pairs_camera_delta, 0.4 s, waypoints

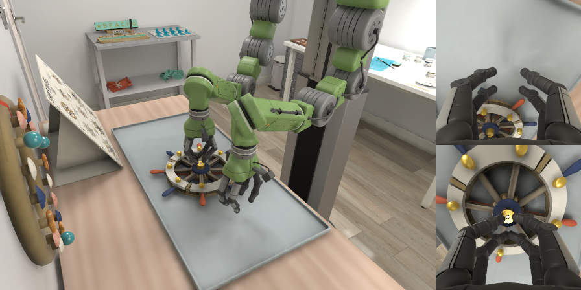R -60 41 996, -3 85 53, -96 13 -26, 10, tips 16 -12 145, 18 14 145, -18 4 145, -18 -5 145. L 56 145 816, -3 84 54, -71 36 -61, 40, tips 19 28 147, 18 -28 147, -18 -28 146, -18 28 146. Base. Camera 630, 3 -84 -54

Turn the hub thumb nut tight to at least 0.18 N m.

R: position x=-2 y=-1 z=+0 rotation rx=+0.4 ry=-7.1 rz=-4.6 grip=+16 thumb thumb_x=+3 thumb_y=-10 thumb_z=+3 index index_x=+0 index_y=+8 index_z=+2 middle middle_x=+0 middle_y=+16 middle_z=+1 ring ring_x=+0 ring_y=-16 ring_z=+2 | L: position x=+0 y=+0 z=+0 rotation rx=-0.1 ry=+0.0 rz=+0.0 grip=+1 thumb thumb_x=-1 thumb_y=+0 thumb_z=+0 index index_x=+0 index_y=+0 index_z=+0 middle middle_x=+0 middle_y=+0 middle_z=+0 ring ring_x=+0 ring_y=+0 ring_z=+1 | base forward=+0 left=+0 turn_left=+0.0
